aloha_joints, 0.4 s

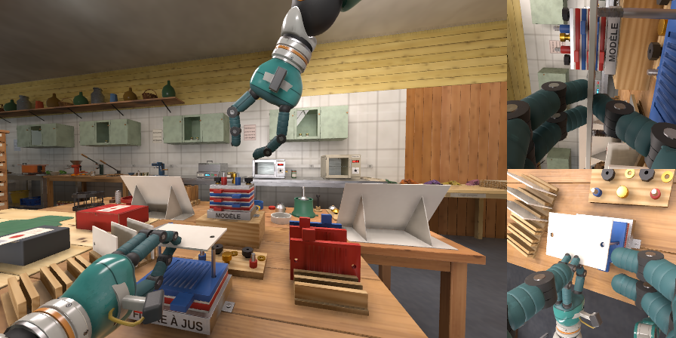R joints 144 48 -121 94 -40 37 -37, 526 16 331, 29 44 -85, 2 -89 -46, 30, tips 0 -24 145, 12 23 146, -12 23 146. L joints 4 14 -16 122 -26 -22 34, 505 162 142, 98 -18 5, 6 1 -100, 0, tips 0 7 145, 12 -8 146, -12 -8 146. Torso joints 471. Base. Head 1 1. Camera 198 1 293, 100 1 -3, 1 -100 0
[0.076, 0.248, -0.280, 2.131, -0.456, -0.387, 0.596, 0.00, 0.000, 0.007, 0.145, 0.012, -0.008, 0.146, -0.012, -0.008, 0.146, 2.510, 0.830, -2.117, 1.645, -0.694, 0.648, -0.654, 0.24, 0.000, -0.024, 0.145, 0.012, 0.023, 0.146, -0.012, 0.023, 0.146, 0.471, 0.000, 0.000, 0.000, 0.014, 0.025]

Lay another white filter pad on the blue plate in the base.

[0.076, 0.251, -0.289, 2.127, -0.449, -0.420, 0.589, 0.00, 0.000, -0.015, 0.132, 0.012, 0.010, 0.137, -0.012, 0.010, 0.137, 2.510, 0.830, -2.117, 1.645, -0.694, 0.648, -0.654, 0.24, 0.000, -0.024, 0.145, 0.012, 0.023, 0.146, -0.012, 0.023, 0.146, 0.471, 0.000, 0.000, 0.000, 0.014, 0.025]
